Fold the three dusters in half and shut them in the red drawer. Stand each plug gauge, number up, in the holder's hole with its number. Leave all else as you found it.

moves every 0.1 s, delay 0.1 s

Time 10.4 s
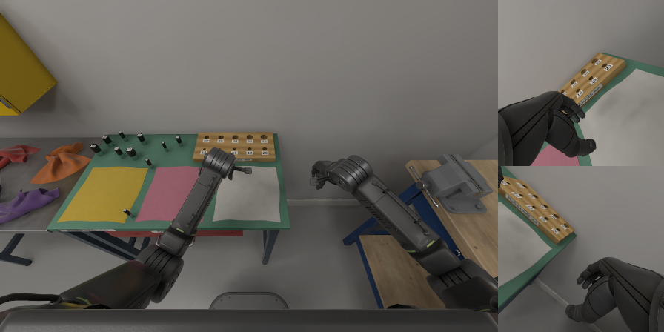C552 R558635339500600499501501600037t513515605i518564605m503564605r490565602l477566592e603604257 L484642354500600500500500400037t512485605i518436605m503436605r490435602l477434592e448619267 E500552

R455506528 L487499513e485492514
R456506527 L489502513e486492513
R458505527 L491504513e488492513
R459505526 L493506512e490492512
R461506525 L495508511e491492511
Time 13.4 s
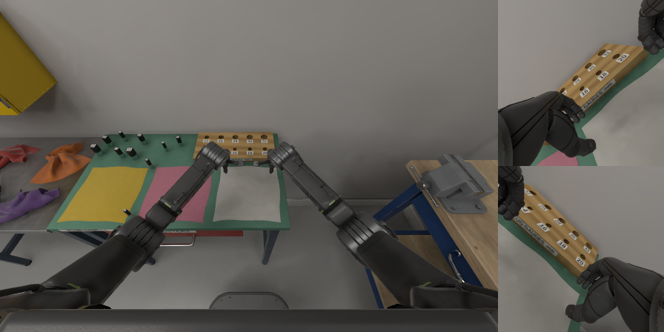C552 R524652367500600500500500600037t513515605i518564605m503564605r490565602l477566592e567608281 L479652367500600500500500400037t512485605i518436605m503436605r490435602l477434592e438610280 E500552

R500518501 L500518501
R500518500 L500518500
R500517499 L500516500
R500514499 L500515499
R500510499
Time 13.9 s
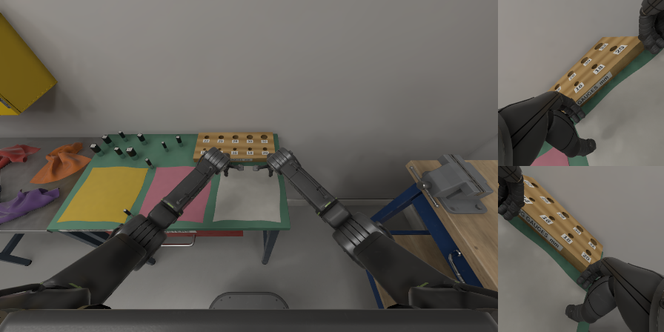C552 R524659368500600500500500600037t513515605i518564605m503564605r490565602l477566592e565609281 L479659368500600500500500400037t512485605i518436605m503436605r490435602l477434592e439610280 E500552

hold
hold
hold
L500500499
hold
hold
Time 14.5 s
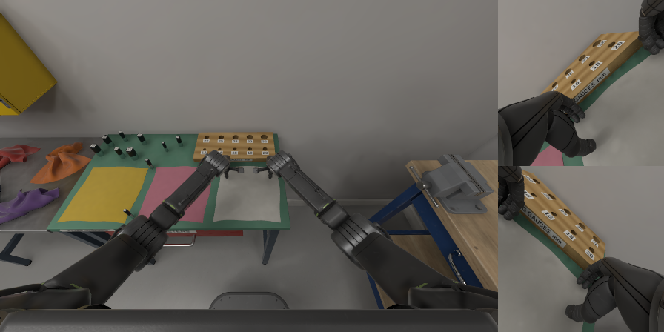C552 R524662368500600500500500600037t513515605i518564605m503564605r490565602l477566592e565609280 L479662368500600500500500400037t512485605i518436605m503436605r490435602l477434592e440610280 E500552

R500500499 L500500499
R500501499 L500501499
R500503499 L500503499
R500503499 L500503499
hold
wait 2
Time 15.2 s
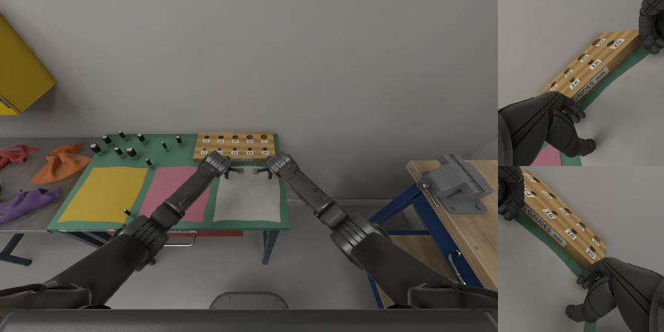C552 R524663368500600500500500600037t513515605i518564605m503564605r490565602l477566592e564609280 L479663368500600500500500400037t512485605i518436605m503436605r490435602l477434592e440610280 E500552

hold
R500501499 L500501499
R500502499 L500502499
hold
hold
hold
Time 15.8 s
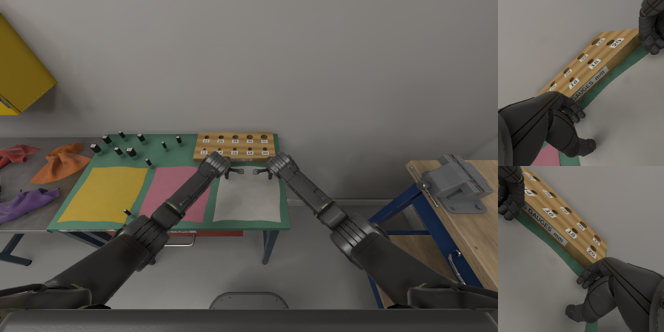C552 R524664368500600500500500600037t513515605i518564605m503564605r490565602l477566592e564610280 L479664368500600500500500400037t512485605i518436605m503436605r490435602l477434592e440610280 E500552

hold
R500500499 L500501499
R500501499 L500502499
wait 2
R500501499 Lm500500501
Lt501501500
Rt499499500
Rm500499501
Rt500501500i500497500m500498501r500498500l500498500 Lt501498500i500502500m500502500r500502500l500502500
Rt500507499m500499500r500495500l500495500 Lt501489498i500505499m500503499r500506500l500506500
Rt501519496i500491499m500496499r500495500l500495500 Lt502477494i500511498m500506499
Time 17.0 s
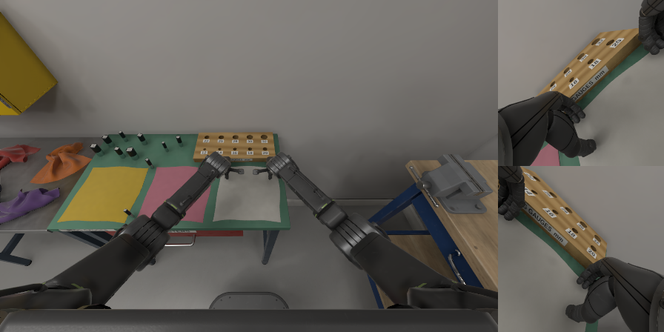C552 R524664368500600500500500600037t513515605i518564605m503564605r490564602l477566592e564610281 L479664369500600500500500400037t512485605i518436605m503436605r490436602l477434592e441610280 E500552

Rt502529491i500486497m500492498r500495500l500496500 Lt503470490i500515497m500509498r500505500l500505500
Rt503526490i500484496m500491498r500496500l500496500 L499501498t503474490i500516496m500509498r500504500l500504500
Rt499487503i500502501m500499501r500501500l500501500 Lt499515504i500496501m500500501r500499500l500499500
Rt498480507i500506503m500500502r500499500l500499500 Lt498521508i500492503m500499502r500499500l500499500
Ri500506502 Lt498520507r500499500l500499500
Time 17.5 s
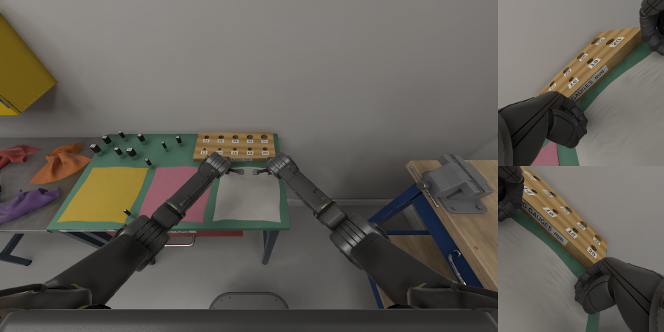C552 R524664368500600500500500600000t515542597i518550603m503557604r490558602l477560592e564610280 L479664368500600500500500400000t515457596i518450603m503444603r490443602l477441592e441610280 E500552

Ri500504501r500499500
Rt500500501i500501500m500497500r500498500l500498500 Lt500500501i500500501m500502501r500503500l500503500
Rt501506499i500498499m500499499r500494500l500494500 Lt500494499i500501500m500501500r500506500l500506500
Rt501513497i500494499m500497499 Lt501486496i500505498m500503499r500506500l500506500
Rt502519494i500491498m500496498l500495500 Lt501481494i500508497m500504498r500505500l500505500
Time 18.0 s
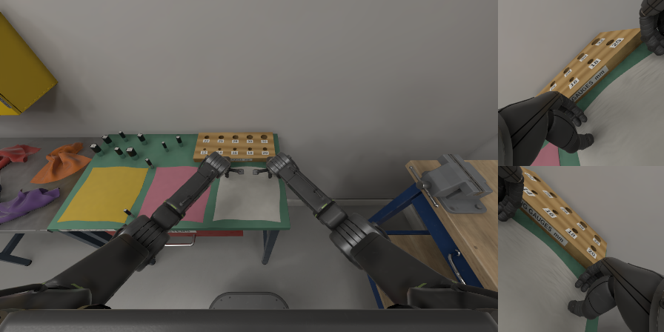C552 R524664368500600500500500600022t512522605i518556605m503558605r490556602l476558592e564610281 L479664369500600500500500400020t513477605i518445605m503443605r490444602l477442592e441610280 E500552

Rm500496499 Lt501489497i500506499m500503499
Rt499491502i500505501m500499501r500504500l500504500 Lt499511503i500496502m500501501r500497500l500496500
Rt499488504i500505502m500497501r500502500l501502500 Lt499513504m500500501r500498500l500498500
Rt500498501i500499500m500499500r500498500l501498500 Lt500504502i500498501r500502500l500502500
Rt502516494i499490497m500496498 Lt500503501i500499501r500500499l500501500
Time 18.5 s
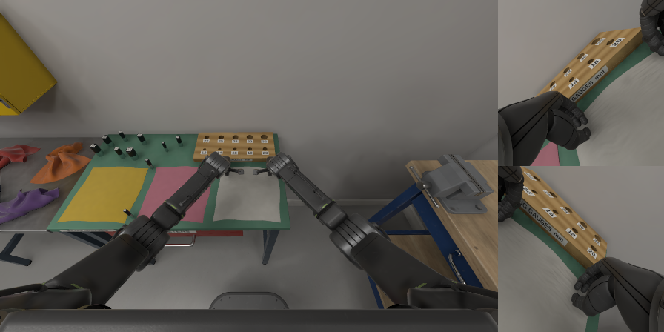C552 R524664368500600500500500600013t513529603i518553605m503556605r490554602l477556592e564610280 L479664368500600500500500400012t513471603i517448605m504444605r490446602l476444592e440610280 E500552

Rt502522491i499488496m500494498r500496500l500497500 Lt500498500i500501500r500503500l500503500
Rt499492503i500505502m500497501r500502500l500503500 Lt500493498i500504499m500503500r500503500l501503500
Lt501489496i500505498m500504499
Rt499489504i501503501m500498501r500501500l500501500 Lt502482492i500510496m500506498
Rt500503500i500498500m500499500r500495500l500494500 Lt503478489i499512495m500509497r500501500l500501500
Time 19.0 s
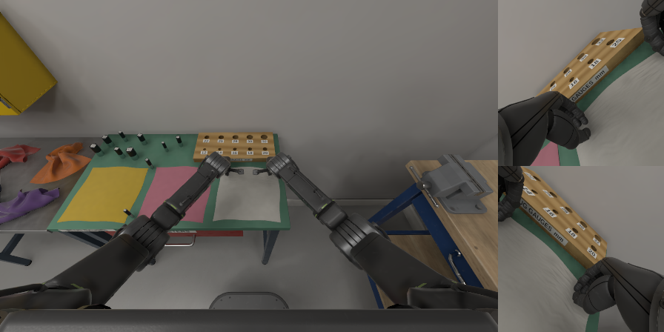C552 R524664368500600500500500600007t513532603i517550605m503553605r490552602l477555592e564610281 L479664368500600500500500400005t513466602i518451604m504445605r490451602l477449592e441610280 E500552

Rt501513496i500494498m500498499r500494500 Lt499511504i500496502m500500501r500498500l500498500
Rt501513496i500493498m500497499 Lt500510504r500499500l500499500
Rt502518492i500490496m500495498r500497500l500498500 Lt502497500i500504499m500500501r500502500l500502500
Rt503523487i499486494m501492497 Lt500504502i500499501m500502501r500501500l500501500
Rl500499500 Lt501492497i500503499m500501500r500503500l500503500
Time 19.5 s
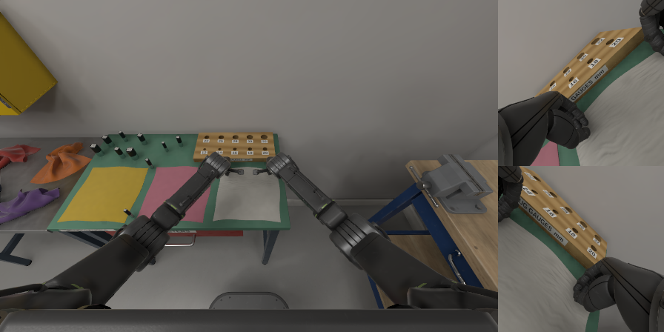C552 R524664368500600500500500600000t513539601i518546604m503551604r490547602l477549592e564610281 L479664368500600500500500400002t513466603i517453604m504449604r490451602l477449592e441610280 E500552

Rt504517490l500499500 Lt502481490i500510496m500505498
Rt505516490i500486494m500495498r500499500l500498500 Lt499503502i500498501m500500501r500502500l500503500
Rt502492505i501499501m499499502r500494500l500494500 Lt499505503i500501501m500502501r500505500l500506500
Rt502493505 Lt500504503m500502501r500505500
Rt502495504i501498501m500498502r500494499l500494500 Lt501498501i500503501m500503501r500505500l500506500
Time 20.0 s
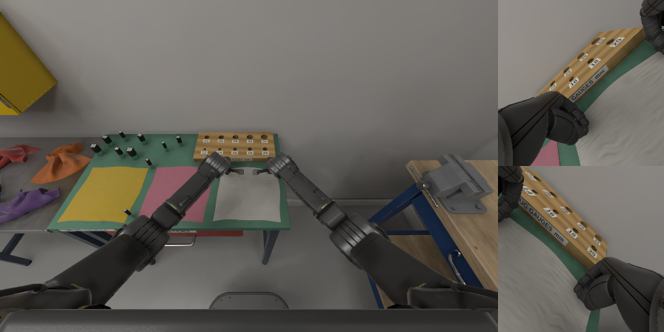C552 R524664368500600500500500600000t511543600i517546604m503548604r489545603l476546592e564610281 L479664368500600500500500400000t512464603i518454605m504452604r490454602l477454592e441610280 E500552

Rt501501501i501496500m500496500r500496499 Li500504501m500504501r500505500l500504500
Rt501503500i500495500m500495500 Lt501496500i500505500m500504500
Ri500494499m500494500 Lt500495500i500506499m500505500
Rm500494500 Lt501488496i499507497m500503498
Rt502511496i499493497m501496498 Lt504470485i498517493m500508496
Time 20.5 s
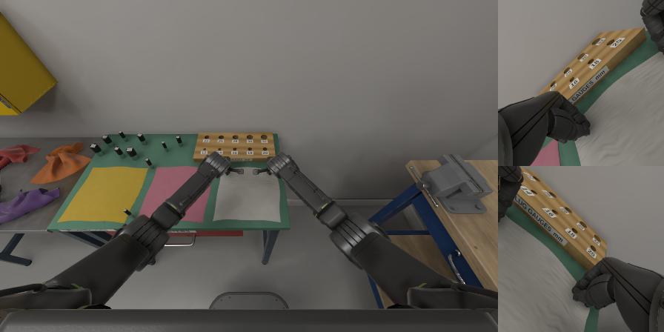C552 R524664368500600500500500600000t511537605i518544606m503545606r489538602l476540592e564610281 L479664369500600500500500400000t512464605i518457606m504456606r489461602l476460592e441610280 E500552

Rt505529486i498483493m501491495 L500502498t508455469i497526485m501513492
Rt508543471i497475486m502487492 Lt509455466i497528484m501514493
Rt510543467i497473483m501485491 Lt510459468
Rt510540469
Ri497477486m503486492
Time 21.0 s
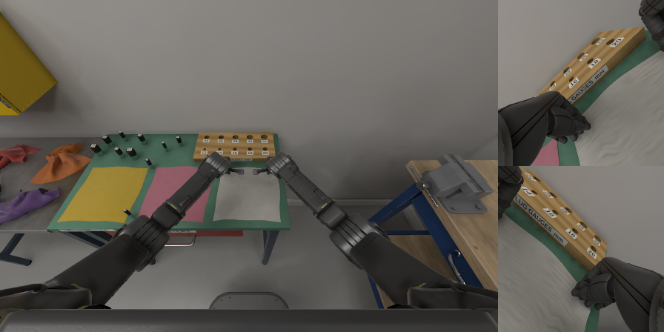C552 R524664368500600500500500600000t511546602i518539604m502543605r489538602l476540592e564610281 L479664368500600500500500400000t511456603i518460605m503458605r489461602l477460592e441610280 E500552

Rt509534472i497480488
Ri497479487
Rt509531474 Li496524485
hold
Rt509526478m501495497
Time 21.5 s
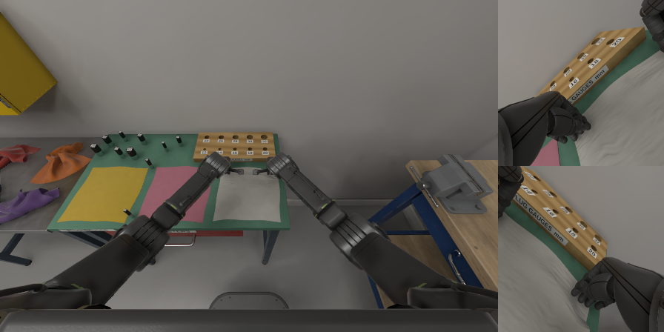C552 R524664368500600500500500600000t511555598i518539604m503536601r489538602l476540592e564610281 L479664368500600500500500400000t511456603i518461605m504458605r489461602l477460592e441610280 E500552

Ri497478486 Li496524485
hold
hold
Rm501494497
hold
hold
hold
hold
hold
hold
hold
hold
hold
hold
hold
hold
hold
hold
Lt509462469
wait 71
R500495499 L500496499
R500491499t508525479i497480488m501495497 L500491499t509463470i496523485m501513493
R500486499t505509494i499494497m500505501r499511503l496509502 L500485499t506476483i498514492m500504496r499494501l499495501
R500483499t502477507i500520504m499527505r498530504l496527502 L499480499t502501498i500492501m500489500r499485502l497485501
R500482498t500448508i502539502m499540505r499537501l500539497 L498477499t502525503i500481501m500477502r499477501l499476500
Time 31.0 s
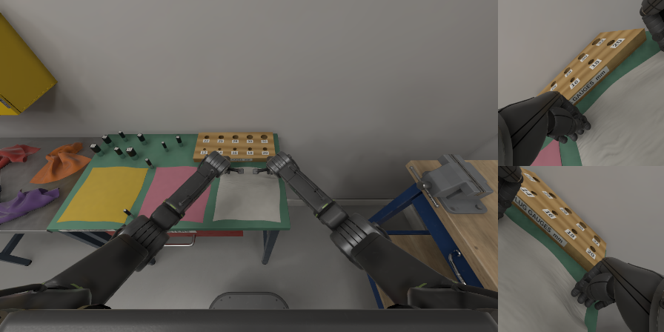C552 R524663368500600500500500600000t511555598i518539604m503536602r489540603l475541593e564610280 L479662368500600500500500400000t511454602i518460605m503458605r489460603l476459592e440610280 E500552

R500481498t498441507i501538501m497543504r501533497l502530496 L497476499t502531503i500479501m500483501r500480499l501479499
R500481499t501450504i500532499m500527500 L497476499t501532503i501481501m500488500r501487498
R501481499i498513498m501512498r502509498l503508496 L497477499t500517500i499489500m501494499r501493499l502494499
R500482499m502505499 L497478499t500507500
R500484499 L497481499i499497500
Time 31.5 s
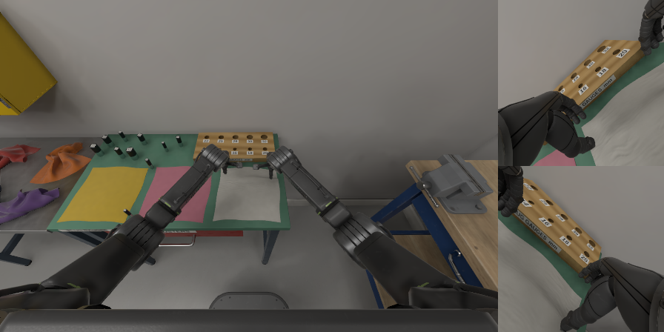C552 R524656368500600500500500600071t512497605i519581606m502581606r489582602l475580590e566609281 L478654368500600500500500400035t512485604i518438605m503437605r489435602l476434592e437610280 E500552

R500488499l501500500 L498486499
hold
hold
hold
hold
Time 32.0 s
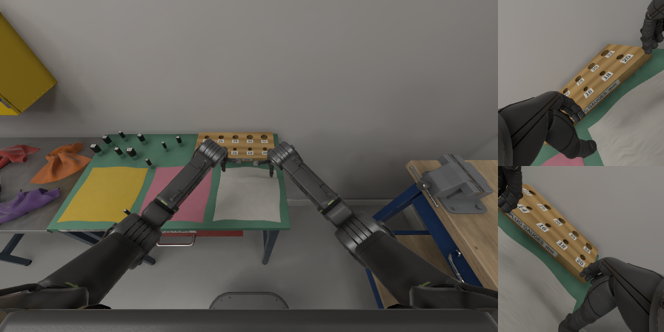C552 R524652368500600500500500600075t512495605i518583606m503583605r490583602l477582589e567608281 L477649368500600500500500400040t513487604i517435605m504434605r489434603l477433592e436609281 E500552

B499500500
B490500500
B475501499
B460501499
B453502499
B455501499
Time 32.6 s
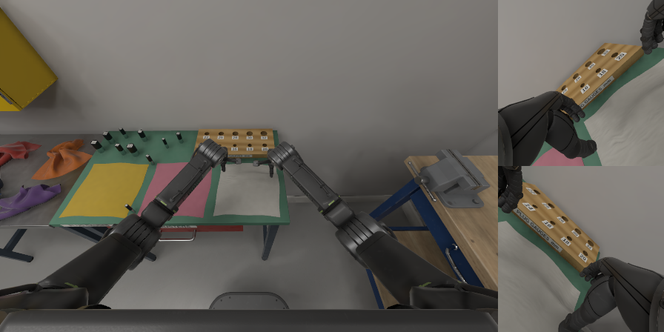C553 R522656364500600499499501600075t512495605i518583606m503583605r490583602l477582589e566612277 L475653364500600499501499400040t513487604i517435605m504434605r489434603l477433592e435612274 E500552

B466501499
B482500500
hold
hold
hold
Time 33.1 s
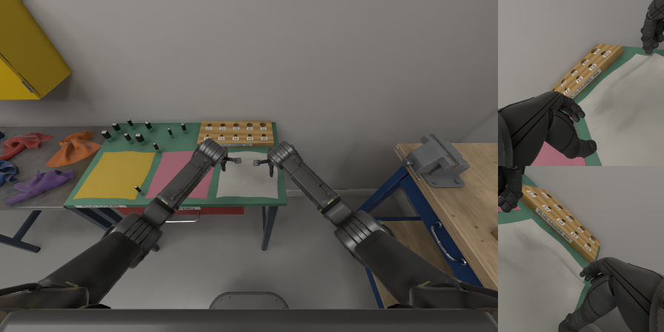C551 R525651372500600500501500600075t512495605i518583606m503583605r490583602l477582589e567608286 L478648373500600500500500400040t513487604i517435605m504434605r489434603l477433592e437608286 E500552

hold
hold
hold
hold
hold
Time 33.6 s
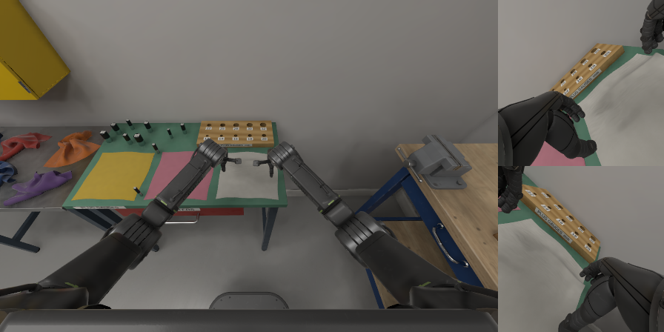C551 R521657372500600500500500600075t512495605i518583606m503583605r490583602l477582589e564613286 L474654372500600500500500400040t513487604i517435605m504434605r489434603l477433592e433614285 E500552

hold
hold
hold
L494498490502500500500
L489498483503500500500
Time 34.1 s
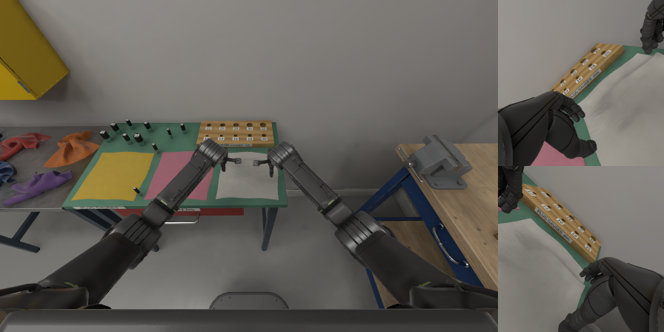C551 R521657372500600500500500600075t512495605i518583606m503583605r490583602l477582589e564613286 L474654372500600500500500400040t513487604i517435605m504434605r489434603l477433592e433614285 E500552

L482498475505500500500
L479497470506500500500
L476497466507500500500
L475497463507500500500
L474497461507500500500
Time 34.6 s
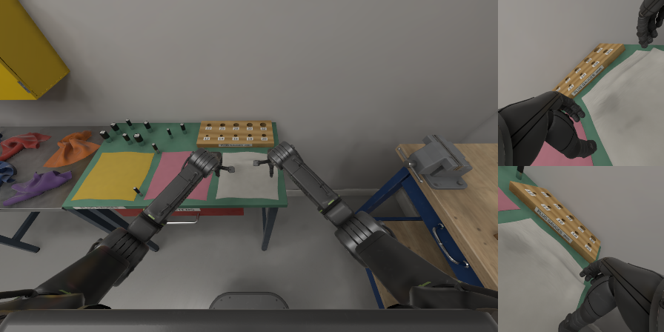C551 R521657372500600500500500600075t512495605i518583606m503583605r490583602l477582589e564613286 L468653365500600506500506400040t513487604i517435605m504434605r489434603l477433592e425618276 E500552

L473497459507500500500
L472497458508500500500
L471499457509500500500
L469502455510500500500
L469504454511500500500
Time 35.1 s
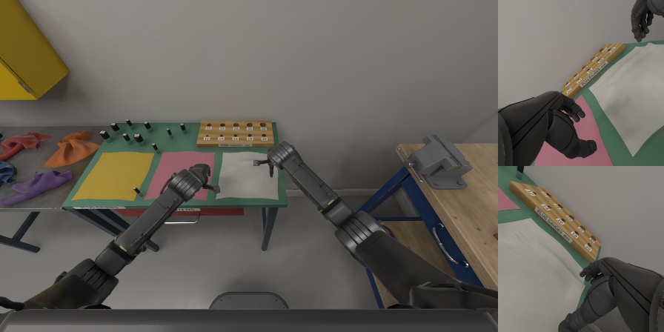C551 R521657372500600500500500600075t512495605i518583606m503583605r490583602l477582589e564613286 L458652350500599516501516401040t513487604i517435605m504434605r489434603l477433592e412620259 E500552

L469508454512500500500e467488443
L469510454513500500500e471486441
L469513454513501500500
L470515454513501500500
L471516454513501500500
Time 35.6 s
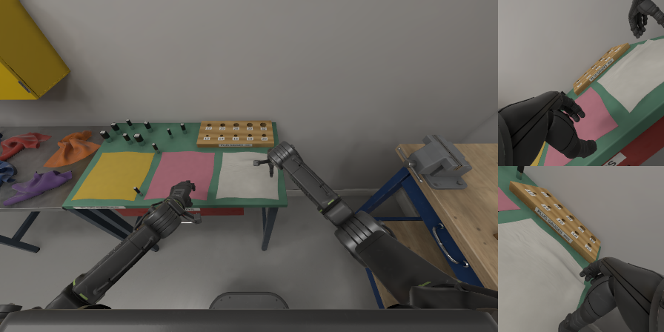C551 R521657373500600500500500600075t512495605i518583606m503583605r490583602l477582589e564613286 L446655335500595531501531405040t513487604i517435605m504434605r489434603l477433592e400616238 E500552

L472517456514500501500
L473519461513500501500
L476523467512500501500
L480530476510500501500
L485535485508500501500
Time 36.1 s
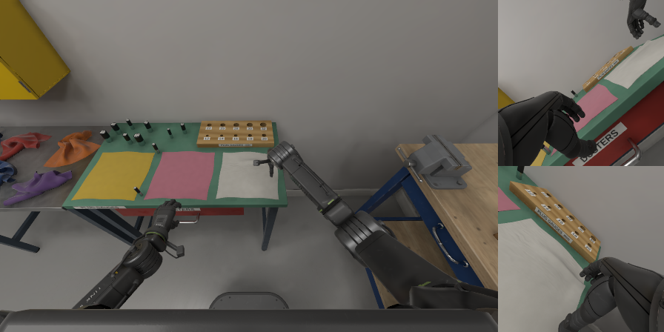C551 R521657373500600500500500600075t512495605i518583606m503583605r490583602l477582589e564613287 L435661321501588548500548412040t513487604i517435605m504434605r489434603l477433592e402612214 E500552

L489539493506500501500
L492539498505500500500
L494538501504500500500
L496535500504500500500e578524510
L498526499e559516511
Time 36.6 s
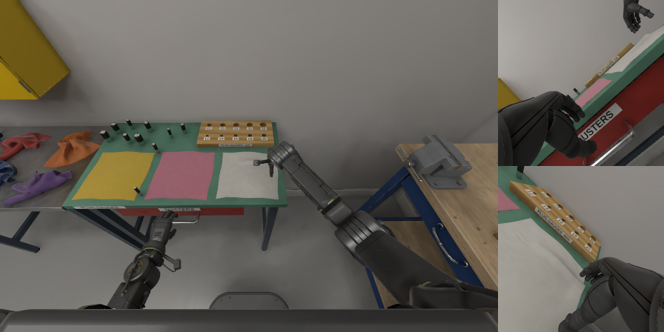C551 R521657373500600500500500600075t512495605i518583606m503583605r490583602l477582589e564613287 L430674318500583556500556417040t513487604i517435605m504434605r489434603l477433592e426621206 E500552

Le537509509
hold
hold
hold
hold
